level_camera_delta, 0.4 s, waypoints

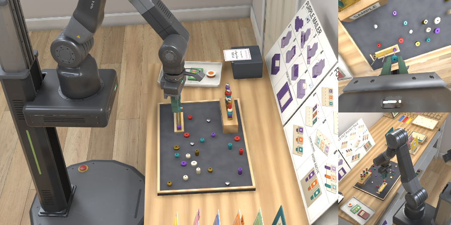R -46 1130 1391, 0 100 0, -26 0 -96, 18. Camera 1244, -4 64 77, 100 6 0

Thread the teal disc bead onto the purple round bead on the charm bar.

R499540500500501500482
